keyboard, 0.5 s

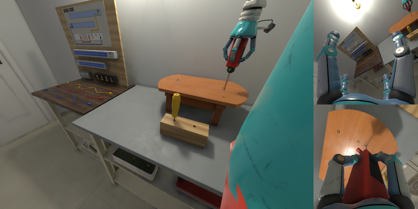R 335 66 485, 0 100 -1, -74 0 -67, 35, tips 0 -23 123, 24 0 122, 0 25 122, -25 0 122. L -511 -212 -104, 36 7 93, 93 -5 -36, 126, tips 0 73 123, 73 0 123, 0 -73 123, -73 0 123. Base. Head -49 31. Camera 366, 0 52 85, 100 0 0

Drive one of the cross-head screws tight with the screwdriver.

R> d1 f1 x15
